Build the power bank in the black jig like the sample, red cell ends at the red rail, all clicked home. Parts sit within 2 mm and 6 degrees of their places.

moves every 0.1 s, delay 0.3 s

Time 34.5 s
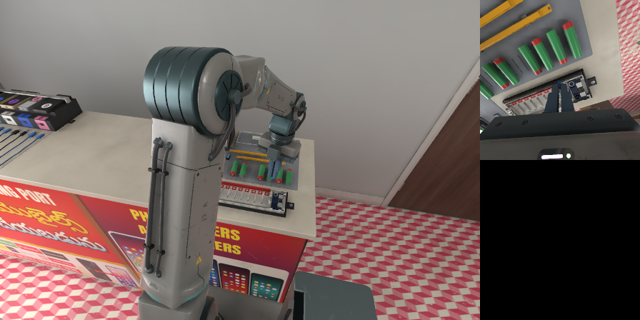C543 R524631372494599487588500453004e486532314 E423542

R504509488499493500500
R501508496
R500506500500499500500
R500504500
hold
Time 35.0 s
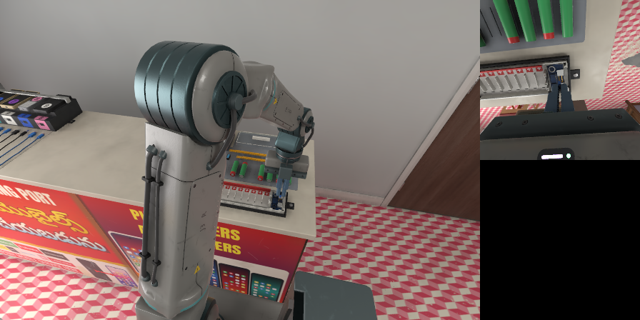C543 R529635359497599484598500479004e487529309 E423542

hold
hold
R500505500
R500510500
R500512500
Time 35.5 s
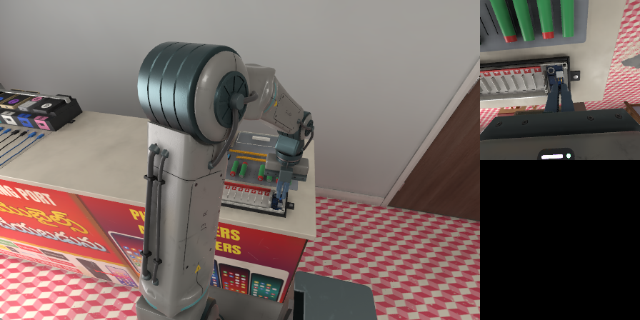C543 R529637359497599484598500480004e487529309 E423542

R500511500
R500509500
R500511500
hold
hold
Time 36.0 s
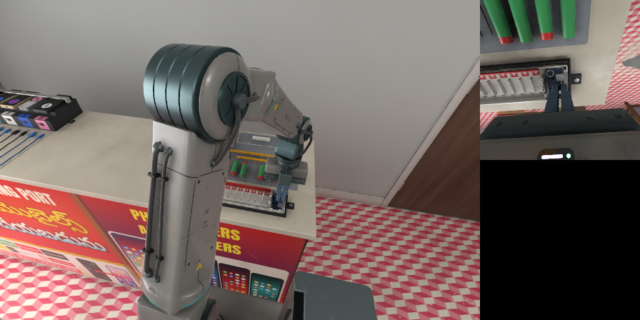C543 R529640359497599484598500480004e488530312 E423542

hold
R500503500
R500500500500500500510
R500500500500500500509
hold
hold
